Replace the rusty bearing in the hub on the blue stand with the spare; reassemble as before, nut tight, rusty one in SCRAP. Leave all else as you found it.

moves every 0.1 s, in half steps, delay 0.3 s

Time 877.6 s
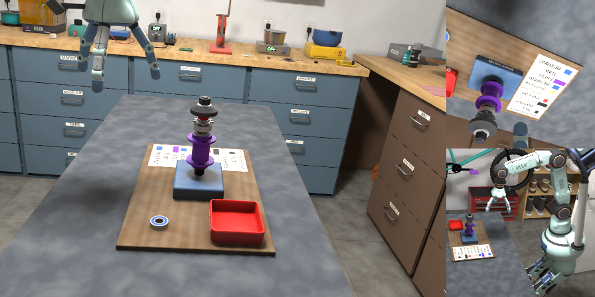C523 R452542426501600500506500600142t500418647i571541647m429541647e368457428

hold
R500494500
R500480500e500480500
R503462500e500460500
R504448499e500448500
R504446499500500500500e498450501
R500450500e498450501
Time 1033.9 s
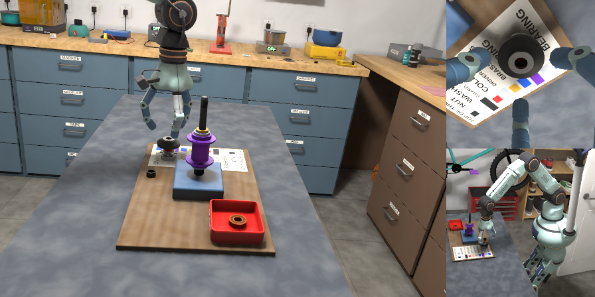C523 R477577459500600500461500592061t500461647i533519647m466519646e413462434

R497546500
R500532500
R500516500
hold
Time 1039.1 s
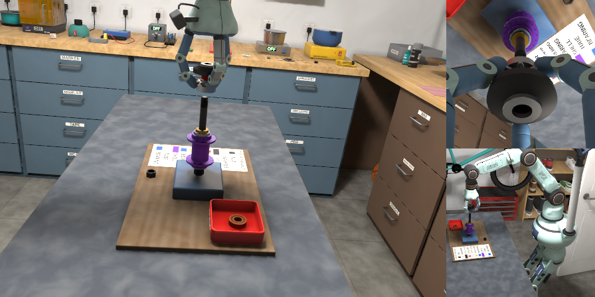C523 R496543428500600500461500592029t500478646i519511646m479512645e413458419

R500510500
hold
hold
hold
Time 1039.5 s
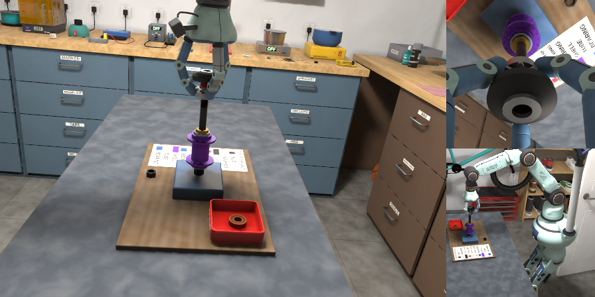C523 R496546428500600500461500592029t500478646i519511646m479512645e413459419

R500510500
R500520500
R500524500
R500524500
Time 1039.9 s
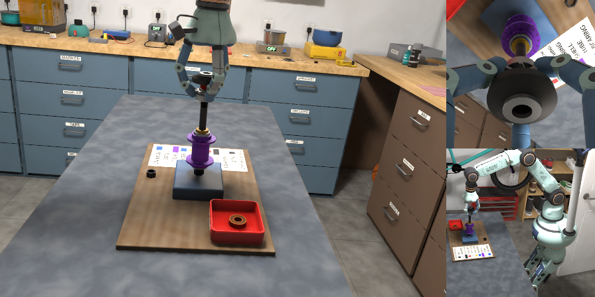C523 R496547428500600500461500592029t500478646i519511646m479512645e413459419

R500524500
R500522500
R500522500
R500524500
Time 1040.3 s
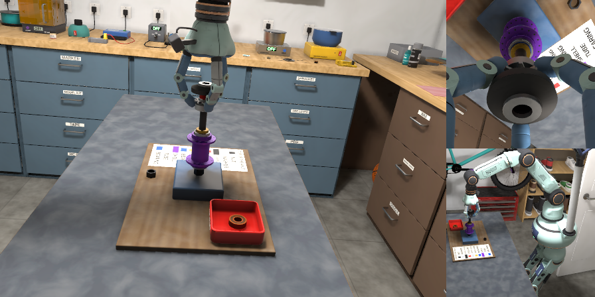C523 R496552428500600500461500592029t500478646i519511646m479512645e414460419

R500524500
R500522500i481491491m519491491
R500520500
R500518500t500511495i486493493m514493493
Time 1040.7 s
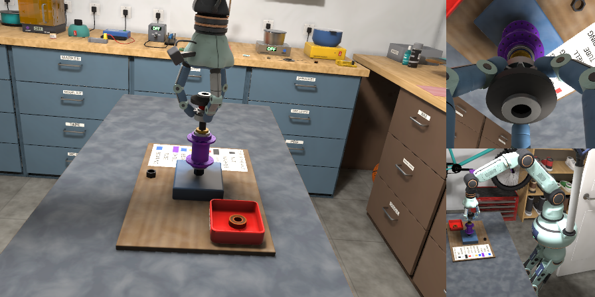C523 R496557428500600500461500592029t500478646i519511646m479512645e416462419

R500510500t500503499i495497498m505497498
Rt500499500i501500500m499500500
Rt500496500i502501500m497501500
Rt500495500i504502500m496502500
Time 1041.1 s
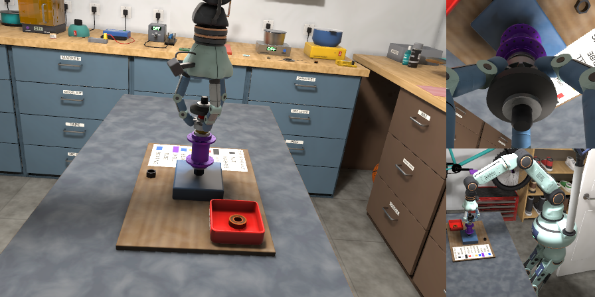C523 R496562428500600500461500592030t500478646i519512646m479513645e417463419

Rt500484500i514508500m487507500
hold
Rt500490500i510505500m492504500
Rm498501500
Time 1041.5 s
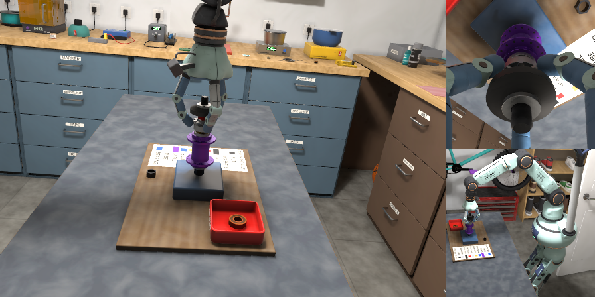C523 R496562428500600500461500592038t500473646i522513646m476514646e417463419

R500496500i501500500
R500476500
R500452500500498500500
R501428502
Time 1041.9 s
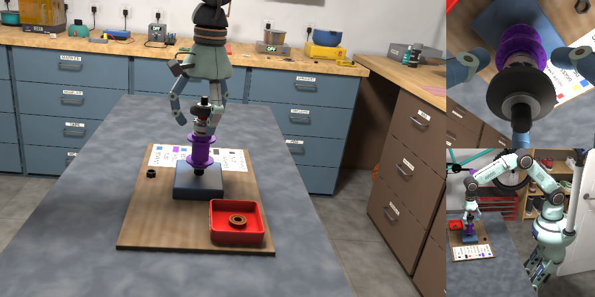C523 R496562428500600500461500592062t500461646i534519646m466519646e417463419

R500416503500496500500
R488430504
R473458508500496500500t500505500i495497500m504498500
R448484514500494500500t500511500i490494500m509495500
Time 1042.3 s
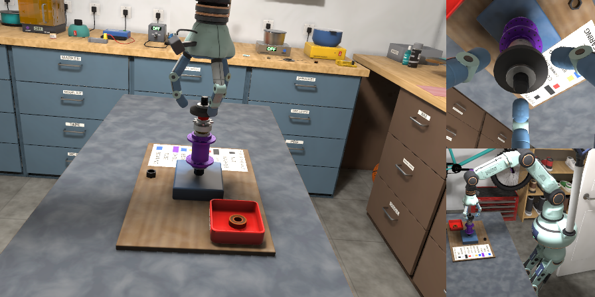C523 R496550428500600500460500592062t500461646i534519646m467519646e415460419

R424500519500494500500i490494500m509495500
R411518522501492502500t500511500i490494500m509495500
R414534522501490502500t500503499i495498498m504498499
R438560517500492500500t500514495i482490491m518490492
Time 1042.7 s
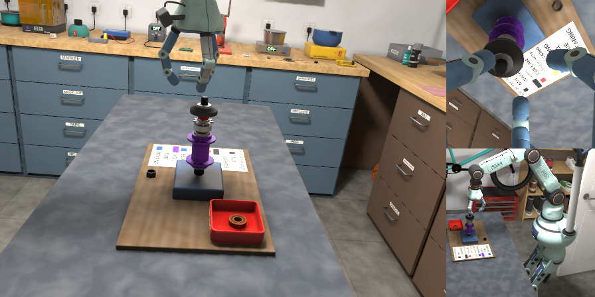C523 R487542430501600500457500590049t500468646i528516646m471517646e407454419

R463582510498492501500t500503501i498499501m503498501
R484596505500492503500t500501502i501500502
R496600501501494502500t500504499i495497499m505497499
R499600498500496500500t500498501i503502502m497501502
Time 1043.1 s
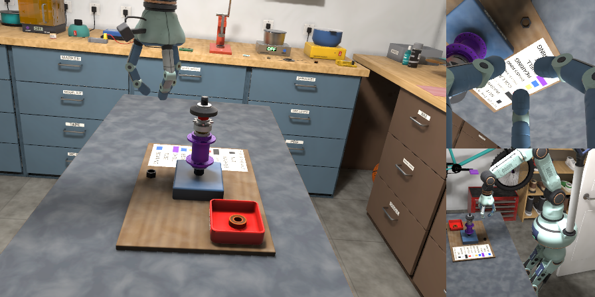C523 R472552434501600500451501587023t500479644i516509642m483510643e397447420

R499594498500494500500m498501501
R500574500
R500550500502498499500
R500526500
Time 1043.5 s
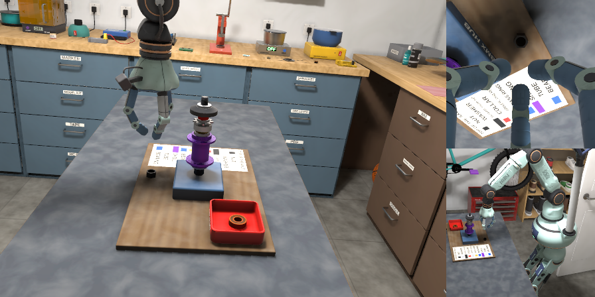C523 R470571434500600500448500585019t500481645i514508644m485509644e406453422

hold
hold
R500500500
hold
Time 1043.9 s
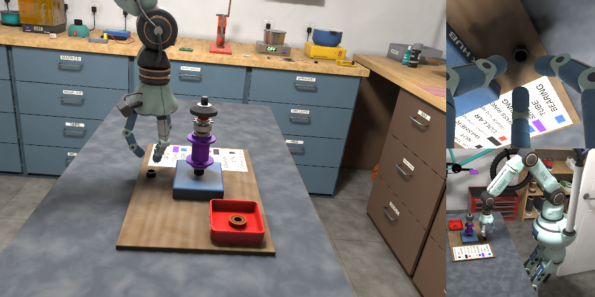C523 R471583434500600500446500584029t500477647i520512647m481511647e412458423

hold
R500516500500506500500
R500534500500514500500
R500540500500514500500
R499534498500512500500
R499528498
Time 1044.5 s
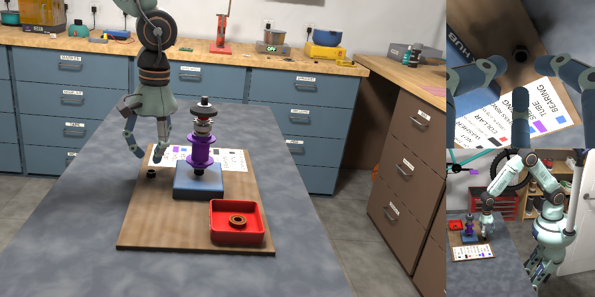C523 R470585434500600500447500585029t500477647i520512647m480511647e413459423

R498522501t500505500i495497500m504498500
R500512500
R500504500t500505500m505498500
Rt500505500i495497500m505497500
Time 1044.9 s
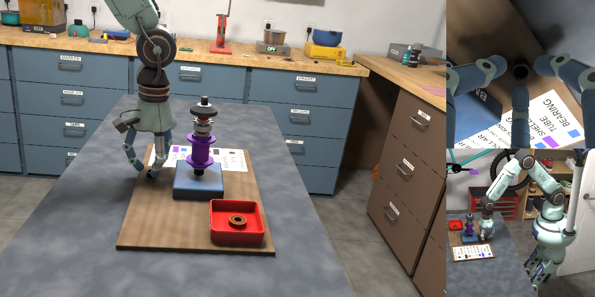C523 R470592434500600500455500589029t500477647i520512647m480511647e417463423

Rt500505500i495497500m504497500
Rt500505500i495497500m505497500
Rt500502499i496498498m504498498
R500498500t500506496i491495494m509495494
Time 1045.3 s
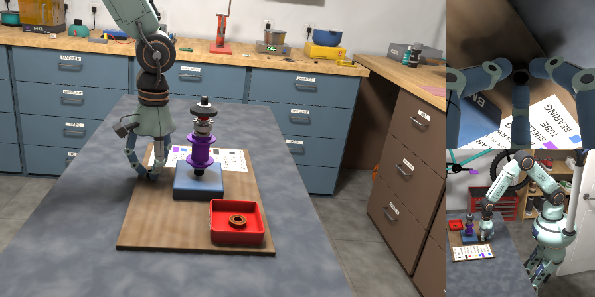C523 R470594434500600500455500589019t500483647i515509647m485509647e417464424

R500484500500492500500t500510494i486492491m514492491
R500462500500482500500t500511494i486492491
R500436500500476500500
R500416500500474500500
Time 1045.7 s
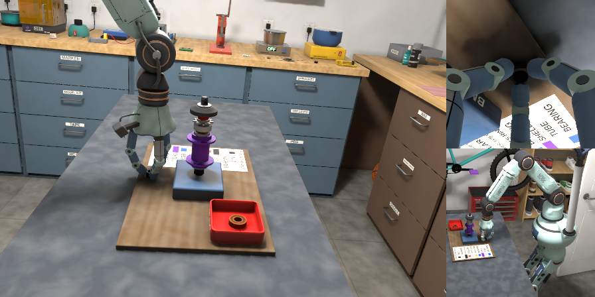C523 R470594434500600500455500589016t500484647i513508648m486508647e417463424

R502402499500472500500
R503396500500470500500i487492493
R501396502498468501500
R503396500498466501500
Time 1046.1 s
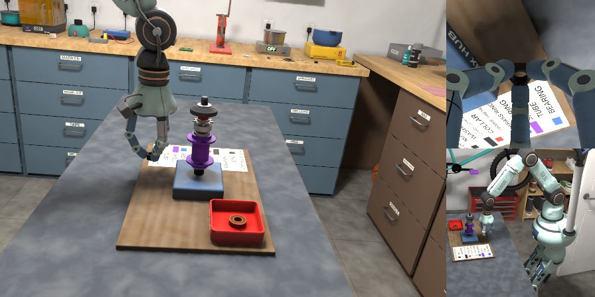C523 R470581434500600500441500581014t500485646i512507646m487507646e410457422

R509400498501464502500
R521408494501464502500
R546430488500466500500
R570456483500466500500
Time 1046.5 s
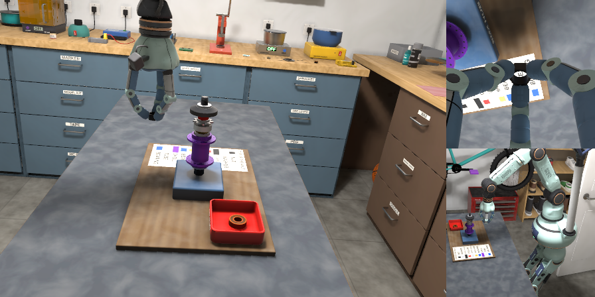C523 R471559434500600500424501565014t500485646i512507646m487507646e399449420

R584480479501466502500
R589496478500468500500
R570504483500472500500
R546504488500474500500
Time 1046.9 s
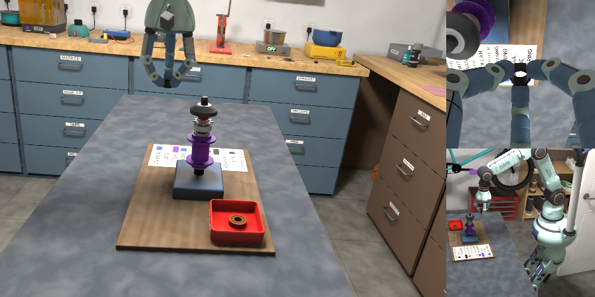C523 R479543432500600500409500542014t500485646i512507646m487507646e400449419

R524502495499476498500
R510500497499480498500
R502500499500488497500
R500500500
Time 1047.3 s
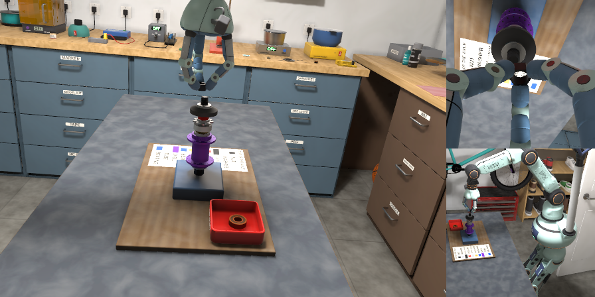C523 R494542428499600500402499521014t500485646i512507646m487507646e412458419

R500498500500500500500i487491492m514494492
R500500500
hold
R500502500
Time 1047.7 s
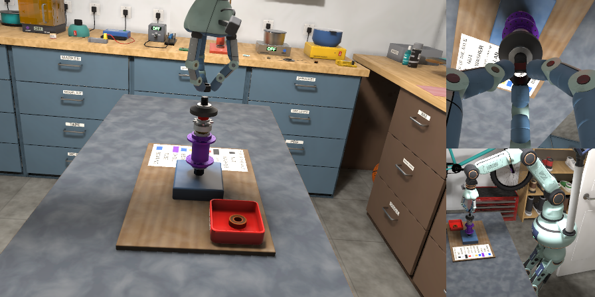C523 R496542428501600500401501511014t500485646i512507646m487507646e412458419

R500508500
R498516501
R498518501
R500516500
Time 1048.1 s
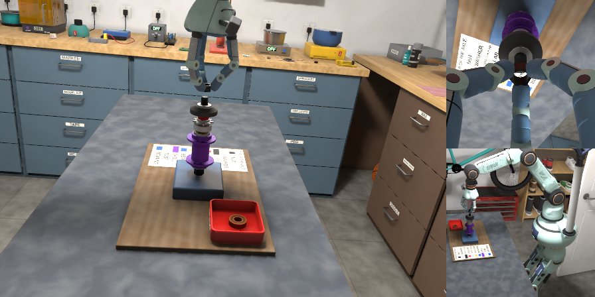C523 R496542428500600500401500511014t500485646i513507646m487508646e412458419

R500514500i486492492m513493493
R500514500
hold
hold
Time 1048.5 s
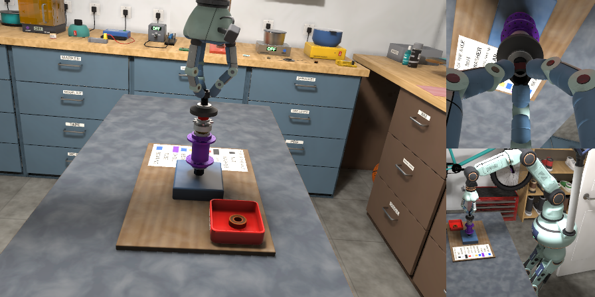C523 R496546428500600500401500511014t500485646i513507646m487508646e413459419

R500500500
hold
R500500500500508500500t500511495i485491491m514492492
R500500500500546500500t500512494i484491490m515491491
R500500500500586500500
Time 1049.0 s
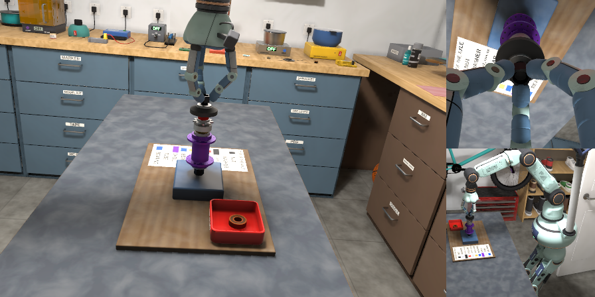C523 R496548428500600500401500511014t500485646i513507646m487508646e413459419

R500500500500606500500
R501500502500612500500
R501500502497610500500
R502500499497610500500
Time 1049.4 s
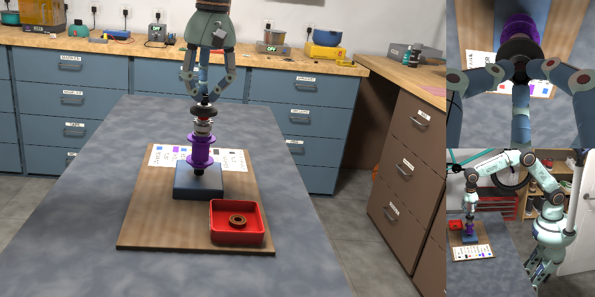C523 R496548428500600500410500543013t500485646i513507646m487508646e413459419

R502500499500612500500
R502500499500612500500
R502500499499612498500
R502500499499612498500
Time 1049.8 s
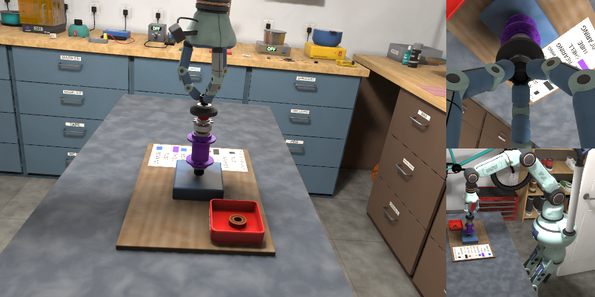C523 R496548428500600499471500596013t500485646i513507646m487508646e414459419

R502500499500612500500
R502500499500612500500
R502500499497612500500
R500500500497612500500
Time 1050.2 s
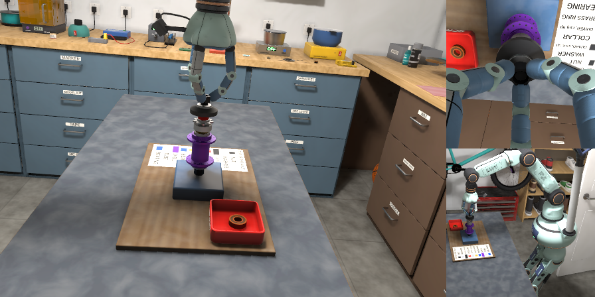C523 R496548428500600500542500591013t500485646i513507646m487508646e414459419

R502500499500612500500
R502500499500612500500
R500500500499610498500
R500500500499610498500
